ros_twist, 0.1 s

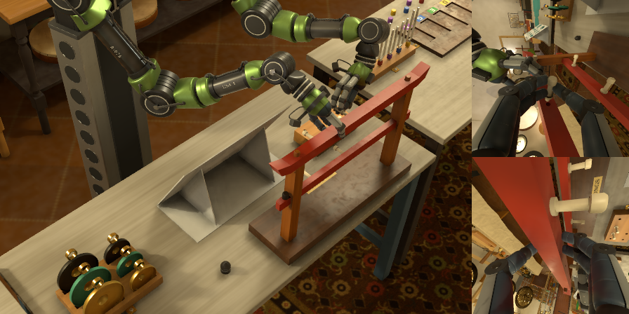R 704 3 367, 46 29 -84, -86 38 -33, 31, tips 0 -24 145, 12 24 146, -12 24 146. L 667 99 362, -1 -95 -33, 12 32 -94, 5, tips 0 11 145, 12 -11 147, -12 -10 146. Base. Camera 1161 -1202 1587, -37 58 -72, 84 54 1

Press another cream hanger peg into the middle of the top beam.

right_twist: {linear: {x: 0.000, y: 0.000, z: 0.000}, angular: {x: 0.00, y: 0.00, z: 0.00}}
right_gripper: {position: 0.017}
right_thumb: {thumb_x: 0.000, thumb_y: 0.000, thumb_z: 0.000}
right_index: {index_x: 0.000, index_y: 0.000, index_z: 0.000}
right_middle: {middle_x: 0.000, middle_y: 0.000, middle_z: 0.000}
left_twist: {linear: {x: 0.002, y: 0.001, z: 0.005}, angular: {x: 0.02, y: 0.05, z: 0.09}}
left_gripper: {position: 0.000}
left_thumb: {thumb_x: 0.000, thumb_y: 0.000, thumb_z: 0.000}
left_index: {index_x: 0.000, index_y: 0.000, index_z: 0.000}
left_middle: {middle_x: 0.000, middle_y: 0.000, middle_z: 0.000}
cmd_vel: {linear: {x: 0.000, y: 0.000}, angular: {z: 0.00}}
